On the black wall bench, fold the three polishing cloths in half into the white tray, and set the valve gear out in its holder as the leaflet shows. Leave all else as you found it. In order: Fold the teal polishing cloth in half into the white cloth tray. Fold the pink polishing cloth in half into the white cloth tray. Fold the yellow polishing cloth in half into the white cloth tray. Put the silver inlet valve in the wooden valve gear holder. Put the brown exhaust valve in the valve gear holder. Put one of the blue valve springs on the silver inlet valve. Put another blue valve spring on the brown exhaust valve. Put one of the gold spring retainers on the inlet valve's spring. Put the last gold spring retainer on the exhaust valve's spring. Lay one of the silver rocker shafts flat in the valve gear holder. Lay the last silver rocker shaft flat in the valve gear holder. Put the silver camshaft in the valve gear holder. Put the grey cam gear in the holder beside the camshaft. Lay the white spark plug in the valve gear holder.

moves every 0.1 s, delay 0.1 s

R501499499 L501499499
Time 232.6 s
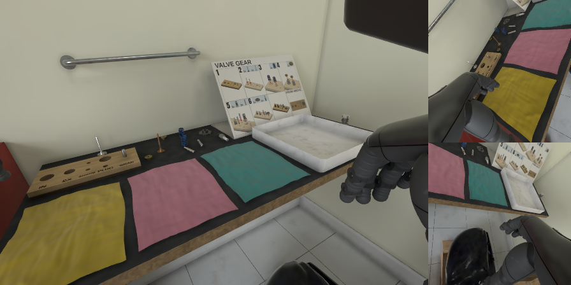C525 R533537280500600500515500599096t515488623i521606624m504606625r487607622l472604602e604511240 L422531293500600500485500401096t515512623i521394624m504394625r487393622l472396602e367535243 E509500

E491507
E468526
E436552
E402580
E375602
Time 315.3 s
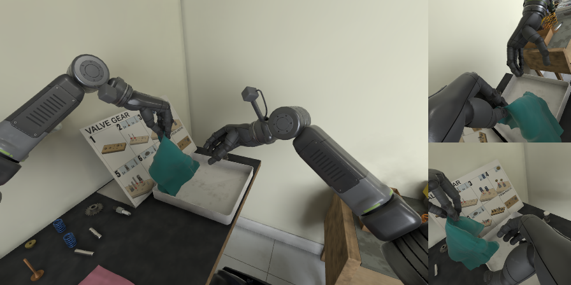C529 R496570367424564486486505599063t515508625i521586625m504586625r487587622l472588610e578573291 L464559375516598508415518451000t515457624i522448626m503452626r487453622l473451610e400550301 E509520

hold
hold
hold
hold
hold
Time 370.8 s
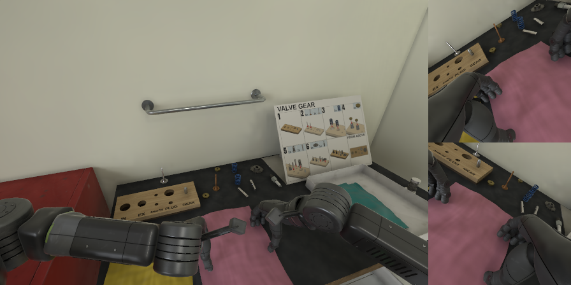C529 R530619339480598493467500594065t515507625i521587625m504587626r487587622l473588610e606588269 L492619329521598504520500402066t515494624i521413625m504413625r487412622l472411609e408570305 E509520

R499502500 L500502499
R499502500 L500502499
R500502499 L500502499
R500503499 L500502499
R500499499 L500499499
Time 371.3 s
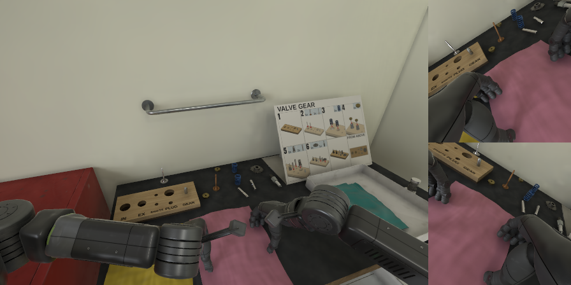C528 R530620339480598494467499594065t515507625i521587625m504587625r487587622l473588610e606589269 L492620329521598504520500402066t515494624i521413625m504413625r487412622l472411609e408571306 E509520

hold
hold
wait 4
R500501499 L500501499
L501502499m500499501
R500502499 L501503499
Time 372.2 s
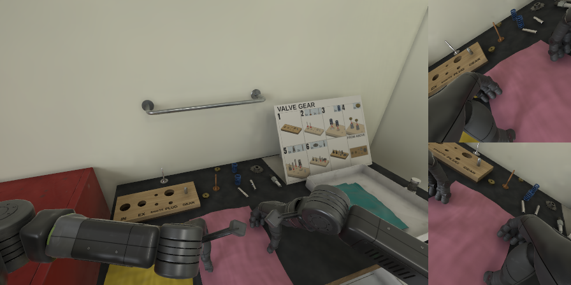C529 R530620339480598494467500594065t515507625i521587625m504587625r487587622l473588610e606589269 L492620329521598504520500402066t515494624i521413625m504413625r487412622l472411609e408571305 E509520

R499503499
hold
hold
R499503499 Lr501500499
Rr500501500
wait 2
Rr500502499 Lr499500501
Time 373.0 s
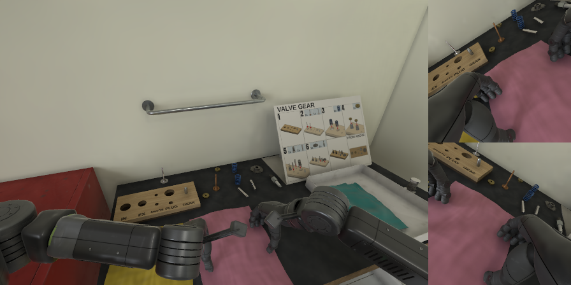C528 R530621340480598495467499594065t515507625i521587625m504587625r487587622l473588610e606589269 L492620329520598505520501402066t515494624i521413625m504413625r488412621l472411609e408571306 E509520

hold
R500503498m500502501
Rr500499500
hold
R499504499499500501500 L500503499500501500500
R499504498500500501500 L501503499502501501500m500498501
L501503499502500501500
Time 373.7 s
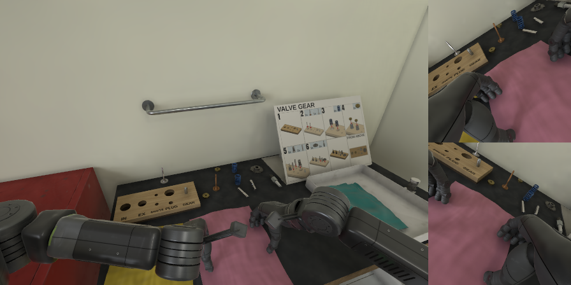C528 R530621340480598495467498594065t515507625i521587625m504587625r487588621l473588610e606589269 L492621329520598506519502402066t515494624i521413625m504413625r487412622l472411609e408571306 E509520

R499503498500500500500
Rt500499499m500502501 Lt501500500
Lt502500500
R499504499 L500503499
hold
Lt502500501
Rm501503502
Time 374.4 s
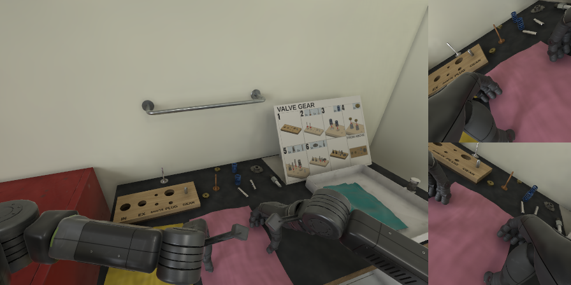C528 R529621340479598497468496595066t515506624i521587625m504587625r487588621l473588610e607590268 L492621329519598508520504402066t514494624i521413625m504412626r487412622l472411609e409572306 E509520

Lt503500501
Rt501500501 Lm501499500
hold
R499504498
R499504498499499500500m500504501 L500504500500500500500t503501500
R499504498500499500500 Lt502500500i500501500r500503500l500501500
L500503499500500500500t501495500i500504500m499502500r500506500l500505500
Rt500500499m501504500 Lt501490500i500506500m499503500l500504499
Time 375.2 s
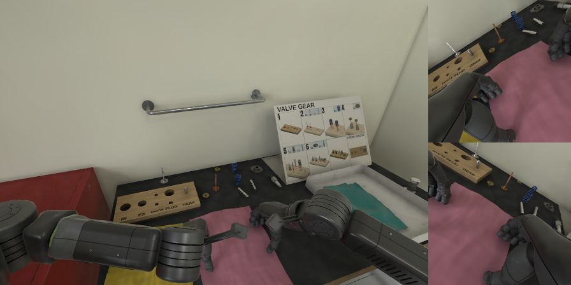C528 R530621340479598497467496594065t515507625i521587625m504587626r487588621l473588610e607590268 L492621329520598507519503402066t514494625i521413625m505413625r487413622l472412610e408571306 E509520

Lr500504500
Rm501504500 Lt501493500m500504500r500503500l500501498
Rt499499500m500504500 Lt501495500r500504500
Lt501496500l500502500
Lt500497500
Lt500498500i500499500r500503500
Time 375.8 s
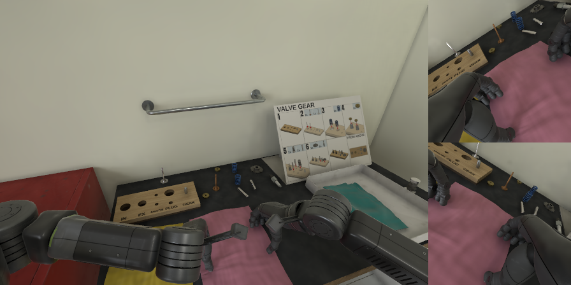C528 R529621340479598497467496594066t515507624i521587625m504588625r487588621l473588610e607590268 L492621329520598507519503402060t515492625i521419625m504414625r487419622l473419609e408571306 E509520

Rt500502501i500499500m500502501r500498500 Lt500497500
Rt500506500i500495500m500496500r500494500l500498500 L500504499t501484498i500506499m500506499
Rm500495500l500498500 Lt502466494i499516498m500511498
Ri500495500r500495500l499499499 Lt504451485i499525495m500516497r500504500l500502500
Rt500506500i500495500r500495500l499502499 Lt504460484i499524494m500517497r500509500l500507500
Rt500507500i500495500m500495500r500495500l499503498 Lt503476488i500519494m500516497r500513500l500512500
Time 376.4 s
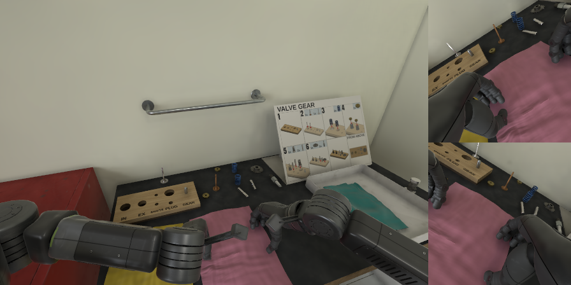C528 R529621340479598497467496594062t515507624i521581625m504587625r487581621l473583611e607590268 L492621330519598508519504402004t517453616i520439622m504428623r487421622l472421609e409572306 E509520

Ri500495500m500499500r500495500l499506498 Lt502488495i500515495m500513498r500516500l500512500
R500499499i500495500r500495500l499508498 L500499499500500500500t502488495i500517495m500509499r500517499l500510500
Ri500495500r500496500 L500500498t502486493i499518494m500506500r500516499l500508500
Rt500506500i500495500m500499500r500496500 Lt502484491i499520493m500506500r501512499l500507500
Rt500505500i500495500r500496500 Lt503482489i499521491m500506499r501507500l500506500
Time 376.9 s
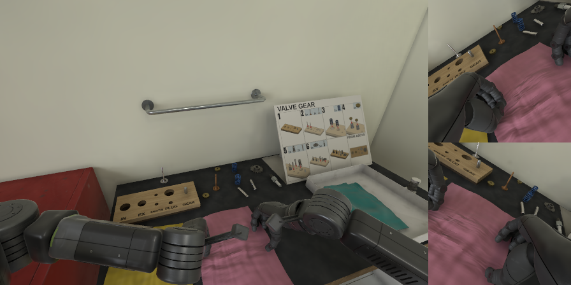C529 R529620339479598497467496594052t515513624i521573625m504587625r488574621l472589609e607590268 L492620329519598508519505402000t517447616i521442624m504445621r487437622l472437609e409571306 E509520

Rt500505500i500495500r500496500 Lt503481489i498522491m500506499r500507500l500505500
Rt500504500i500495500r500496500 Lt503480487i497522490m500505498r500506499l500504500
Rt500504500i500495500r500496500 Lt504479487i501524489m501505498r500506499l500503500
Ri500495500r500496500 Lt504479486i500525489m501506498r500505499l500503500
Rt500504500i500495500r500496500 Lt504478486r500504500
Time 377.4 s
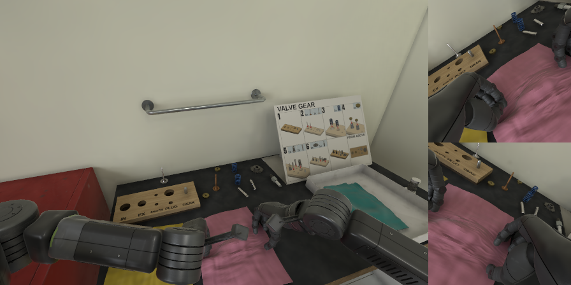C529 R529620339479598497467496594043t515518624i521565625m504587625r488567621l472590609e607590268 L492620329519598508519504402000t516446617i522443625m505449621r487446622l472444609e409571306 E509520

Ri500495500r500496500 Li497525489m500506498l501502500
Rt500504500i500494500r500496500 Lt504477485i499526488r500503500l501502500
Ri500494500r500496500 Li498527487m500506497
Rt499504500i500494500r500496500 Lt505476484m500507497r500503499l500502500
Rt499504500i500494500r500496500
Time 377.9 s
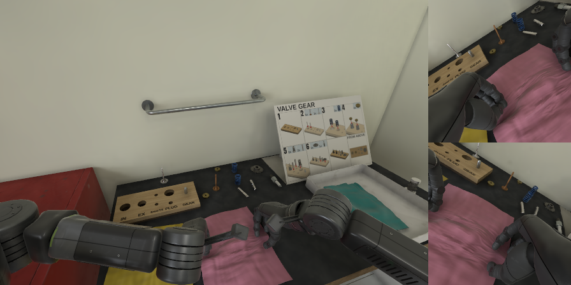C529 R529621339479598497467496594035t516522624i521557626m504587625r488561621l472590609e607590268 L492620329519598508519504402000t516446617i522443625m504451622r487448622l473448609e409571306 E509520

R499500499i500494499r500496500 Li497527487
R499502500t500504500i500494499r500496500 Lt505476483r500502500l500501500
R499503499t500505500i500495499r500496500 Lt505475484l500501500
R499504499r500496500 Lt506475483i497527486m501505497r501503500l500501500
Rt501510498i499496499m500497500r500506500 Lt506475483l500501500
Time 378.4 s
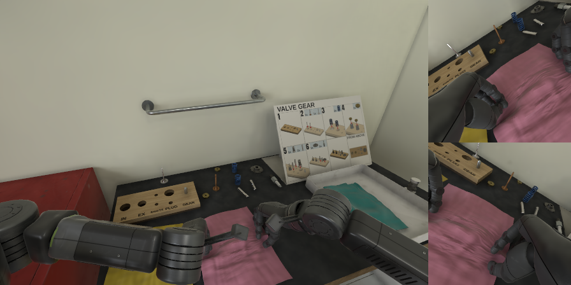C528 R529621339479598497467496594028t515524625i521548625m504586625r488555622l472590609e607590268 L492620330519598508519504402000t515445618i522444626m503453622r487450622l472449609e409571306 E509520

Rt503528491i498487494m500491499l500499500
Rt505543480i498480489m500486498r500506500l501498501
Rt505541478i497479488m500485498r500501501l500498501 Lr500501500
Rt507532482m500486498r500499501l500497501
R500504497t508520488i497483489m500490498r500498501l500499500
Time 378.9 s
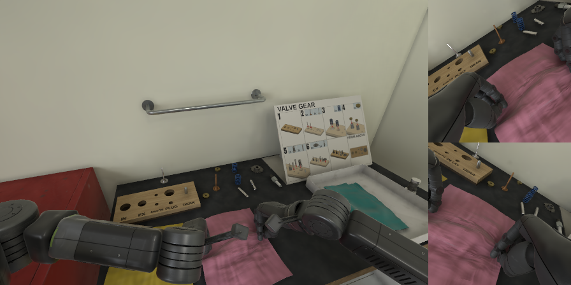C529 R529621340479598498467495594000t511553615i520540621m504574624r488559621l472588610e607590268 L492621329519598508519504402000t514445618i521444626m503453622r488453621l472450609e409571306 E509520

Rt508517491m500494499r500497501
Rt508516491i498486491m500496499r500496500
Rr500496500 Lt506478485i498526488m501505498r500497500l500497500
Rm500497499r500496500 Lt504485490i498521491m501503499
Rt509516491r500495500 Lt503492494i499517494m501501500
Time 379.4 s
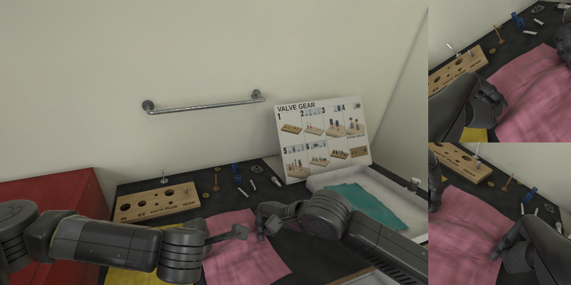C528 R529621340480598498467495594000t511558614i520537620m504567622r488558622l473584611e607590268 L492621329519598508519504402000t514445618i521444626m503453622r488452621l472449609e409571306 E509520

R500505497m500496499 Lt502496496i500515495m501500500
R500504497t509516490 L500498500t500501499i499510497m500498501r499496501l500498500
R500502497r500495499 L500496500t498510502i498503499m500494502r500495500l500495500
R500500497t509516489m501495499 L500493500t498522504i498491501m500489502r499486502l500492500
R500496497 L500491499t498517504i500494501m500490503r500494500l500494500
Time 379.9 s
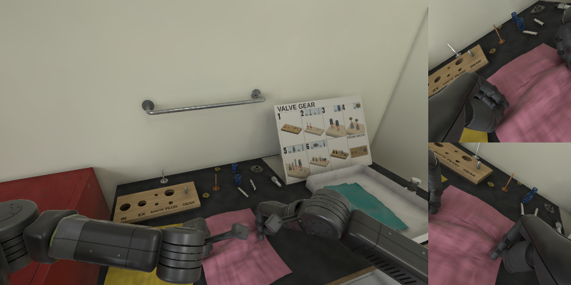C529 R529620340480598498467495594000t510559614i520537620m504567623r488556622l473584611e607590268 L492620329519598508519504402000t516451618i523446626m504451623r488447621l472444609e409571306 E509520

R500493497 L500489499t498517503i500490501m500489502r500492500l500493500
R500490499t509514491i498488492m500496499l500504499 L500490499t499507502i499496500m500494501r500497499
R500492499t507508496i499492495m500498500r500499500l500505499 L500492499t500509501i498492499m500491500r500491500l500491500
R500494500t507502500i499496498m500501500 L500495499t501507501i499493499m500492500r500492500l500492500
R500496499t506497503i500499500m500502501l500503499
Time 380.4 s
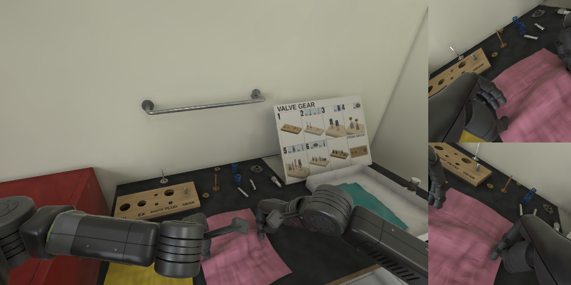C529 R529618339479598497467496594000t510558615i520538620m504567623r488552622l472587610e607589268 L492616329519598508519504402024t513473623i522434626m504435625r487434622l472433609e409570306 E509520

L500498499t501502501i500498500
R499499499t506502500i499495497m500501500l501500500
Rt507507497i498492496m500499500l501499500 Lt501499501i499501499
Rt505487508i501507503m500498502r500495500l501496500
Ri502511504r500499500l500496500
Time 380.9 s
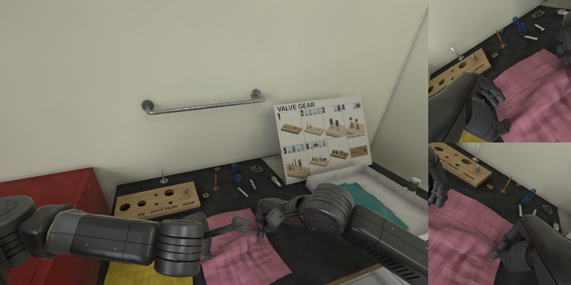C529 R529617339479598497467496594000t510555617i520540622m504568624r488552622l472588609e607588269 L492616329519598508519504402030t515476624i521431625m504431625r487430622l472429609e409569306 E509520

R500499499t506489506m500497501l500496500
Rt505488503i501513503m500489500r500508500l498478501 Lt500501500i500498500m500498500r500499500l500498500
R499498499500500499500i501511502l500476500 L498498498500500498500
R499496500500500498500t505489502i501513501m500494499r500506500l501485499 L497496497500500497500t500504500i500496500m500496500r500496500l500496500
R498495500501500497500t504491501i500511501m500501499r500505500l502495499 L495494496500500495500
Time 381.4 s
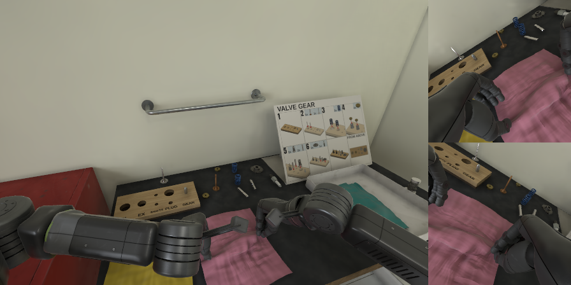C529 R529617339480598497467497594000t512540624i521552626m504557626r488556622l472564610e606588269 L492615329520598508519504402032t515477624i521429625m504429625r487429622l472427609e408569306 E509520

R498494500501501496500t501497500i500505500m500501500r500502500l500498500 L494494494500499493500t500504500i500497500m500497500r500496500l500496500
R498494500501501495500t501494500i500506500m500505500r500505500l500503500 L494494494500499492500t500504500i500497500m500497500r500497500l500496500
R498493500501500495500t500496500i500503499l500503500 L494494494500499493500i500497500m500497500r500497500
R498494500501500495500t500492500i500507500m500508500r500507500l500507500 L494494495500500493500t500504500i500495500m500496500r500496500l501496500
R498494500501500495500t500497500i500503500m500503500r500503500l500503500 L494495495500500493500i500497500
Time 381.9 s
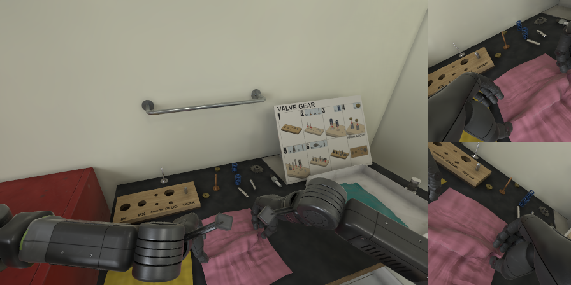C529 R529615340487599498467498595015t515532624i521562625m504562625r488562622l472565610e605586271 L489613327531595508521501402043t515482624i521424625m504424626r487423622l472421609e402570302 E509520

R498496500501501495500t500493500i500507500m500507500r500507500l500507500 L495496496500500494500t500505500i500495500m500495500r500495500l500495500
R497497500501501494500t500497500i500504500m500503500r500503500l500503500 L496497496501500495500t500503500i500497500m500497500r500497500l500497500
R498498500501501493500t500492500i500508500m500508500r500508500l500508500 L497498497501500495500t500506500i500494500m500494500r500494500l500497500
R497498501501500493500t500497500i500503500m500503500r500503500l500503500 L497499497501500495500t500503500i500498500m500498500r500498500l500498500
R498499500501500495500t500492500i500507500m500507500r500507500l500507500 Lt501505500i500496500m500495500r500495500l500495500
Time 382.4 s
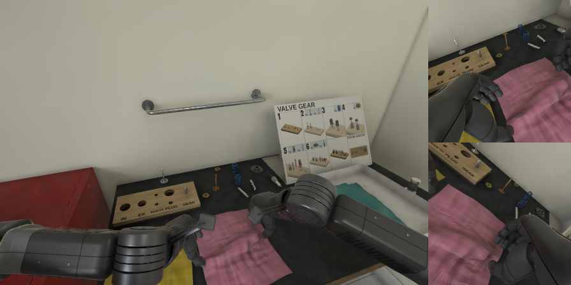C529 R528613340497600500468500595033t515523624i521571625m504571625r488571622l472574610e602584275 L488611325540591509521500402057t514489624i521417625m504417626r487417622l472416609e395571298 E509520

R499499500500500496500t500489500i500510500m500510500r500510500l500510500 L499500498501500498500i500497500r500497500
Rt500486500i500514500m500514500r500514500l500514499
Rm500510500 Lt500501500
R500500499 L500499499
hold
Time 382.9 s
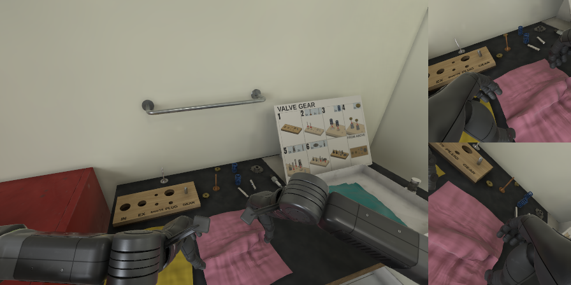C529 R527613341502600500468501595062t514509624i521586625m504586625r488586622l472589609e600583277 L487611325543590509521500402064t515492624i521414625m504413626r487413622l472411609e393572296 E509520

hold
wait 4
R501501499
R501505499501501500500
R501509499
R500512499
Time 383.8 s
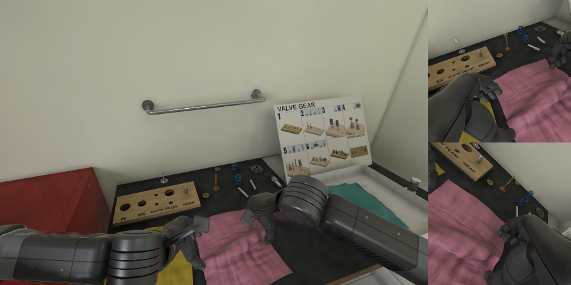C529 R527615341502600500469500595064t515508624i521586625m504586625r488587622l472589609e600584277 L487611325543590509521500402064t515493624i521414625m504413626r487413622l472411609e393572296 E509520

R500511499
R500508499
R501503499
hold
hold
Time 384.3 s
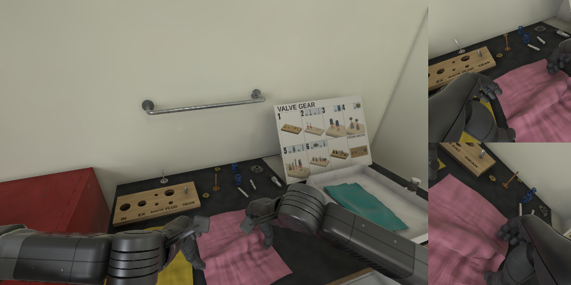C529 R528619341502600500469500595064t515508624i521586625m504586625r488587622l472589609e600586276 L487611325543590509521500402064t515493624i521414625m504413626r487413622l472411609e393572296 E509520

R500499499
hold
R500500499
hold
R500501499
R500501499
R500502499
R500501499
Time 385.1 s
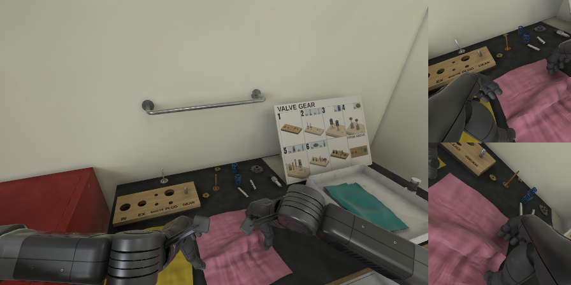C529 R528620341502600500469500595064t515508624i521586625m504586625r488587622l472589609e600586275 L487611325543590509521500402064t515493624i521414625m504413626r487413622l472411609e393572296 E509520

R500501499
R500501499
R500502499
hold
R500502499
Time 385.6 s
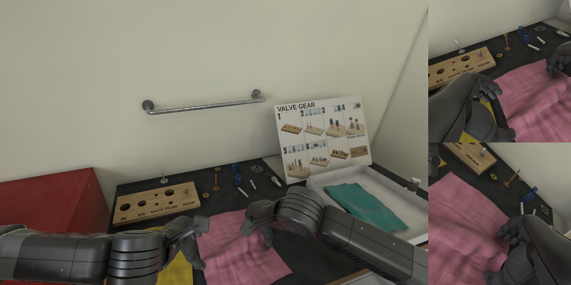C529 R527621341502600501469500595064t515508624i521586625m504586625r488587622l472589609e600587275 L487611325543590509521500402064t515493624i521414625m504413626r487413622l472411609e393572296 E509520

R500499499
hold
Rt501500500
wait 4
R501500499
R501501499
Rm500501501
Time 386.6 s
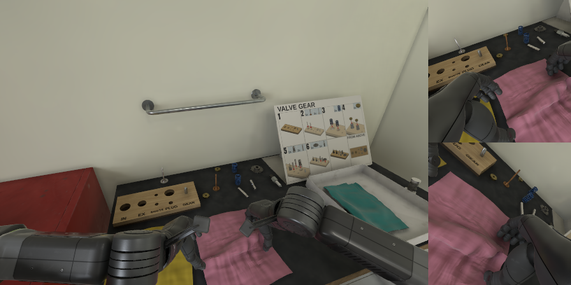C529 R527621341502600501469500595064t515507624i521586625m504586625r488587622l472589609e600587275 L487611325543590509521500402064t515493624i521414625m504413626r487413622l472411609e393572296 E509520

R500502499t500506500i500494500m500495500r500495500l501493500
hold
Rt500506500i500494500r500495500l500494500
Ri500495500m500495500r500495500l500494500
R501502499i500495500m500495500r500495500l500494500
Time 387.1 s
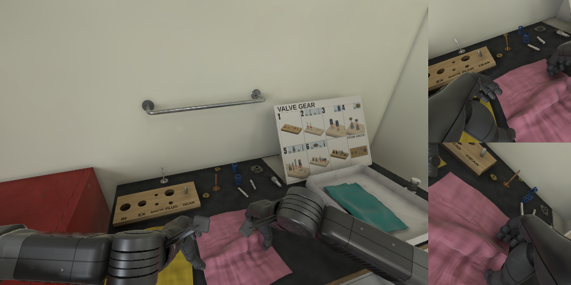C528 R527621341502600501469500595058t515510624i521582625m504584625r488581622l473581609e600587275 L487612325543590509521500402064t515493624i521414625m504413626r487413622l472411609e393572296 E509520

Rt500505500i500495500m500495500r500495500l500494500
Rt500505500i500495500m500495500r500495500l500494500
Rt500505500m500495500r500495500l500494500
Rt500505500i500495500m500495500r500495500l500495500
Rt500506500m500495500r500495500l500495500
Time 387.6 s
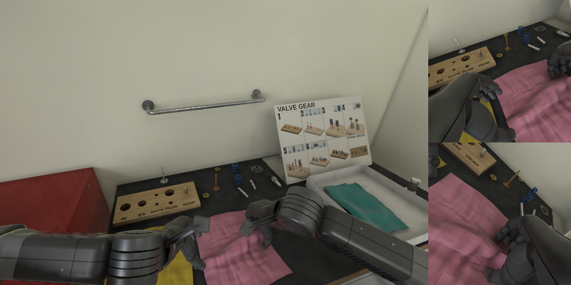C528 R527621341502600501469500595051t515512624i521578625m504579625r488573622l473571609e600587275 L487612325543590509521500402064t515493624i521414625m504413626r487413622l472411609e393572296 E509520

Ri500495500m500495500r500495500l500495500
Rt500506500i500495500m500495500r500495500l500495500
Rt500506500i500495500m500495500r500495500l500495500
Rt500506500i500494500m500494500r500495500l500495500
Rt500506500i500494500m500494500r500495500l500495500
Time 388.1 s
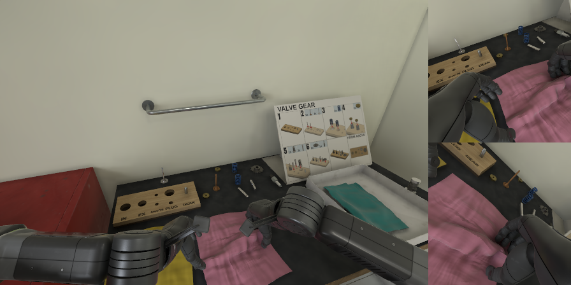C528 R527621341502600501469500595044t515516625i521575626m504574626r488565622l472563609e600587275 L487612325543590509521500402064t515493624i521414625m504413626r487413622l472411609e393572296 E509520

Rt500507500i500494500m500494500r500495500l500495500
Rt500507499i500493499m500494499r500495500l500495500
Rt500507499i500492499m500493499r500495500l500495500
Rt500507499m500494499r500494500l500495500
R501502498t500506500i500497500m500495500r500494500l500495500
